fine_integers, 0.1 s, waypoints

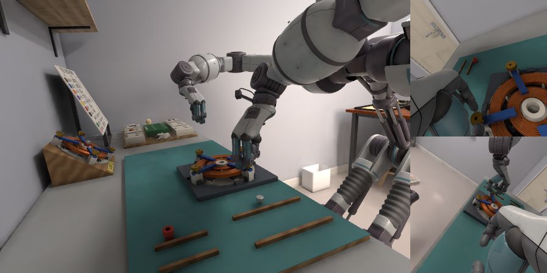R 641 -316 124, 0 0 -100, -1 100 0, 17, tips 24 32 133, 25 84 135, 9 54 92. L 637 100 69, 0 -2 -100, -80 -60 1, 13, tips 24 -34 133, 26 -82 135, 9 -54 93. Base. Camera 923 626 313, -30 -92 -25, -94 33 -9
64068,-31638,12378,94,-31369,-61,1687,2441,3169,13303,2548,8409,13476,888,5384,9229,63730,9974,6850,27938,-14029,194,1322,2395,-3441,13317,2569,-8204,13520,858,-5401,9282,0,0,0

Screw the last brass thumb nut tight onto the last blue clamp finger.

64048,-31592,12338,186,-31400,-54,1677,2360,3225,13307,2511,8410,13466,889,5405,9144,63566,9911,6755,30757,-6428,-34,1233,2478,-3472,13303,2585,-8103,13606,859,-5403,9120,-5,-28,-9
